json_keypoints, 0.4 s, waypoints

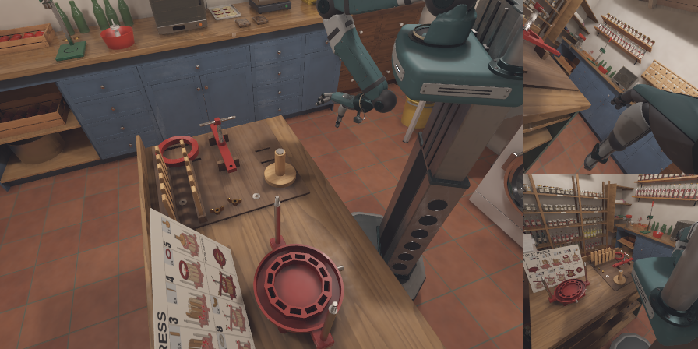R 309 -137 98, 42 -22 -88, 72 -51 47, 96, tips 15 -12 123, 21 106 124, 4 106 125. Base. Camera 330 876 774, 18 -68 -71, -98 -21 -5
{"arm": {"points": [259.0, -109.9, 203.5, 267.3, -107.6, 70.5, 351.1, -166.3, 125.3], "thumb": [15.0, -12.0, 123.1], "index": [21.2, 105.6, 124.3], "middle": [4.0, 106.3, 125.3]}, "base": [0.0, 0.0, 0.000]}

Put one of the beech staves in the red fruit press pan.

{"arm": {"points": [276.5, -95.9, 233.5, 284.8, -93.6, 100.5, 368.5, -152.3, 155.3]}}
